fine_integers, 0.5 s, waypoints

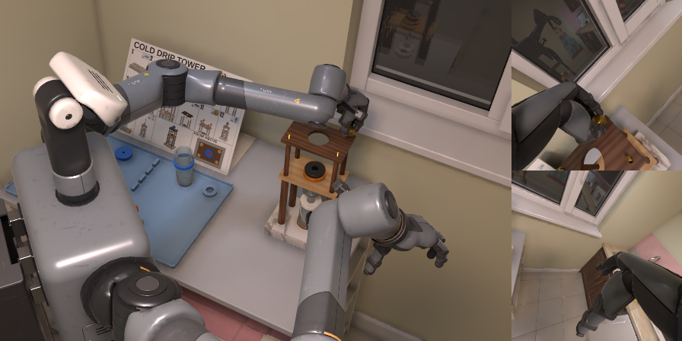R 542 -224 1337, 0 0 -100, 100 0 0, 96, tips 17 -13 122, 29 106 123, 6 107 125, -18 107 121. L 733 251 1173, 0 0 -100, -90 -43 0, 16, tips 17 -30 124, 25 -62 125, 6 -63 124, -13 -42 57. Base. Camera -14 -780 2315, 30 62 -72, 91 -40 3
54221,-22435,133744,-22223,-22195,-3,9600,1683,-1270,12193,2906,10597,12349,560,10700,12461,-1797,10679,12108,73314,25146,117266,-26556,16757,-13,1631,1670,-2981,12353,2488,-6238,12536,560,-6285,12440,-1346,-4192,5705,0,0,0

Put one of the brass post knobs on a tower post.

54207,-22414,133746,-22222,-22190,4,9600,1682,-1267,12195,2905,10594,12350,560,10698,12462,-1797,10677,12109,73363,25322,116913,-26525,16869,70,192,1844,-4110,12064,2391,-5515,12315,560,-5814,12270,-1323,-4117,5757,10,12,-10
